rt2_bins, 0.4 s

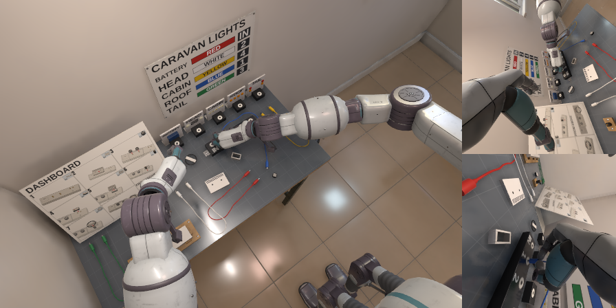R 853 202 857, 71 2 -71, 4 100 7, 0, tips 25 44 134, 27 68 136, 9 56 79. L 709 484 1123, 52 25 -82, -43 90 0, 119, tips 21 14 152, 30 -130 154, 6 -130 154. Base. Camera 366 462 1911, 34 -22 -92, -53 -85 0

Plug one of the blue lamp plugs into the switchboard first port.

0 128 126 122 128 128 128 255 128 128 128 128 128 128 128 128 128 128 128 128 128 128 128 0 128 128 128 128 128 128 128 128 128 128 128 128
